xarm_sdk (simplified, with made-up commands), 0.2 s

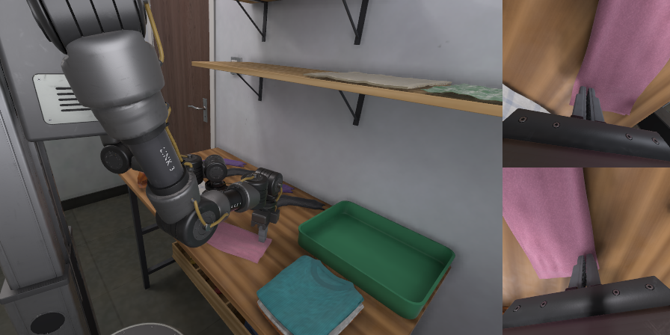R 463 -83 14, 0 0 -100, 80 60 -1, 4. L 359 68 14, 0 0 -100, -80 -60 0, 4. Base. Camera 57 -663 585, 47 78 -41, 87 -49 5
right.set_servo_cartesian([463.4, -83.2, 13.7, -179.7, 0.1, 127.1])
right.set_gripper_position(30)
left.set_servo_cartesian([359.4, 67.6, 13.7, -179.8, 0.0, -52.8])
left.set_gripper_position(29)
base.move(0.0, 0.0, 0.0)

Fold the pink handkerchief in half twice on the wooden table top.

right.set_servo_cartesian([470.5, -71.1, 11.6, -179.7, 0.1, 134.1])
right.set_gripper_position(54)
left.set_servo_cartesian([348.4, 65.3, 11.6, -180.3, -0.2, -45.8])
left.set_gripper_position(54)
